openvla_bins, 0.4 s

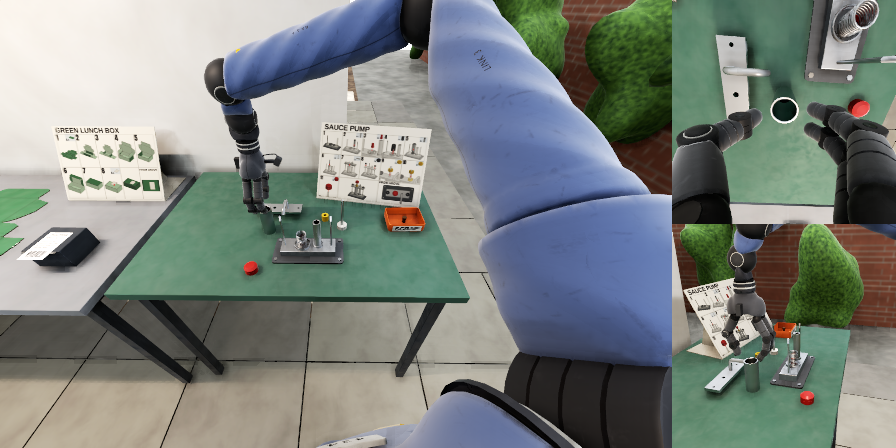R -242 -75 792, 0 74 67, -1 67 -74, 57, tips 0 -41 176, 15 39 178, -15 39 178. Camera 609, 0 -74 -67

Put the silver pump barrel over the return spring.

129 144 144 128 128 128 96 128 128 128 128 128 128 128 128 128
